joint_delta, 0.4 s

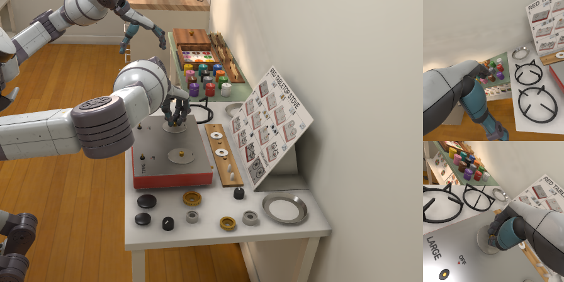R joints 147 26 -103 107 -105 58 -123, 737 106 91, 0 0 -100, 85 52 0, 6, tips 21 46 154, 34 72 155, 9 73 154. L joints 129 76 -59 120 73 -100 57, 643 415 244, 1 0 -100, -94 -34 -1, 119, tips 22 29 142, 30 -145 144, 6 -145 145. Torso joints 268. Base. Camera 576 -1195 843, 19 82 -53, 98 -18 8

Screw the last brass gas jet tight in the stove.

R488433523493433733858494t502511496i499491498m499491498 L498501499500499502500500t500501500i500500499m500500500 T501 B500500500
